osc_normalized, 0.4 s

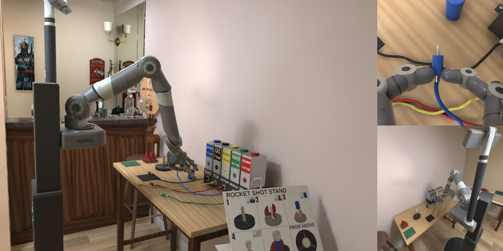R 612 -11 102, 42 46 -78, 70 -71 -3, 8, tips 0 -20 157, 30 95 176, 0 11 160, -30 97 175. Base. Camera -171 -1487 622, 48 86 -15, 87 -48 5

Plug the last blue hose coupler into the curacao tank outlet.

[0.205, -0.044, 0.107, 0.010, -0.083, -0.423, 1.00, 0.000, 0.000, 0.000, 0.000, 0.000, 0.000, 0.000, 0.000, 0.000, 0.000, -0.013, 0.009, 0.000, 0.000, 0.000]
